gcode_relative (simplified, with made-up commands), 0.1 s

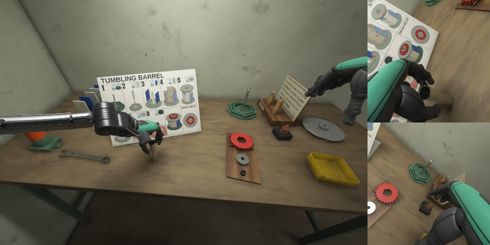R 410 -356 306, 0 0 -100, 100 0 0, 96, tips 15 -12 123, 21 106 124, 4 106 125, -13 107 122, -28 104 102. L 457 116 92, 0 0 -100, -84 54 1, 38, tips 15 -20 125, 24 -73 125, 6 -73 125, -10 -40 66, -21 -39 60. Base. Head 0 36. Camera 125 0 495, 76 0 -66, 0 -100 0

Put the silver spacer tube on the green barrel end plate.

T2 G91 G1 X0.0 Y0.0 Z0.0 A0.0 B0.0 C0.0 S28.4
T2 M100 (thumb) -0.1 -2.9 0.0
T2 M100 (index) 0.0 2.5 0.0
T2 M100 (middle) 0.0 2.0 0.0
